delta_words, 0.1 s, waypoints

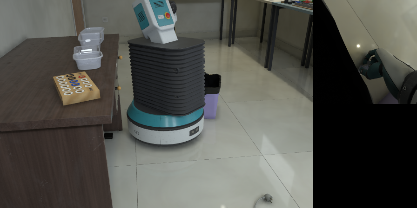R 134 1132 2274, 14 92 -36, -37 39 84, 0, tips 19 39 123, 22 63 113, 6 44 74, -10 40 66, -22 39 60. Base. Camera 1141, -1 42 91, 100 3 0

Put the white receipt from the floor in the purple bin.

R near 1 tipaway 0 open 1t490502498i500494502m500500500r500500500l500500500 B500500500
